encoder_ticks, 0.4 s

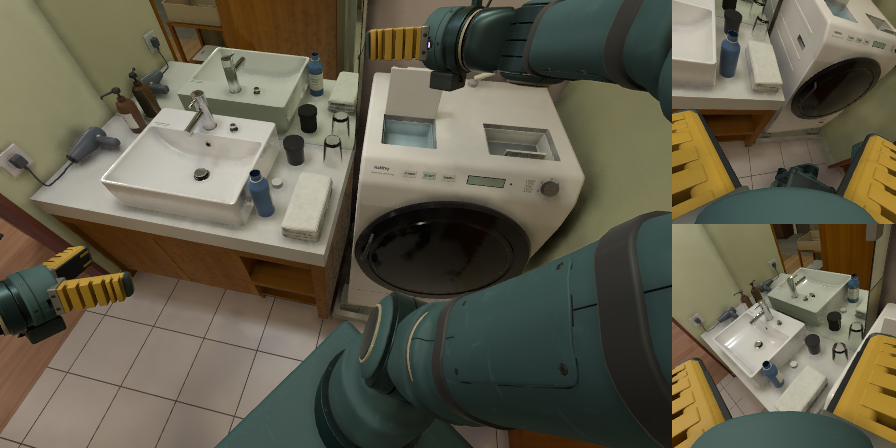R joints 60 -32 1 131 79 47 78, 338 -446 1192, 95 -9 -31, -14 -98 -14, 87. L joints 4 16 2 130 65 48 60, 440 47 998, 14 -88 -45, -93 -27 26, 87. Torso joints 17. Camera 62 -50 1403, 41 -40 -82, -69 -72 0
2725,1686,2055,3542,2947,2579,2939,87,2095,2227,2075,3530,2787,2593,2732,87,17

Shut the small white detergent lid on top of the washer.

2729,1731,2068,3502,2899,2542,2838,44,2051,2249,2081,3513,2767,2519,2786,71,17
